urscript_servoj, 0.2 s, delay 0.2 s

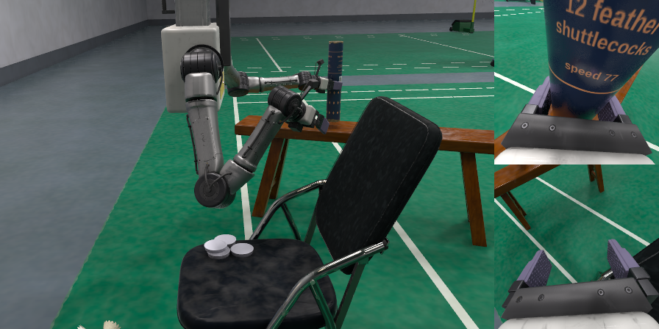R joints 3 27 15 142 71 -92 163, 377 -244 749, 50 65 -57, 79 -62 0, 94. L joints 16 58 -7 77 8 -20 51, 601 682 708, 91 38 -18, 38 -92 0, 69. Torso joints 67. Base. Camera 208 -1728 1139, -2 94 -33, 100 1 -2
servoj([0.0528, 0.4793, 0.2615, 2.4858, 1.2335, -1.6121, 2.8450]) # right
rq_move(0) # right
servoj([0.2717, 1.0170, -0.1271, 1.3469, 0.1457, -0.3487, 0.8846]) # left
rq_move(67) # left
set_torso([0.067])
set_base([0.000, 0.000, 0.0000])

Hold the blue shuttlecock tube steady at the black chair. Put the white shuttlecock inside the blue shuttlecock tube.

servoj([0.3035, 0.9745, -0.1482, 1.2314, 0.1294, -0.2582, 0.8598]) # left
rq_move(75) # left
set_base([0.000, 0.000, -0.0002])
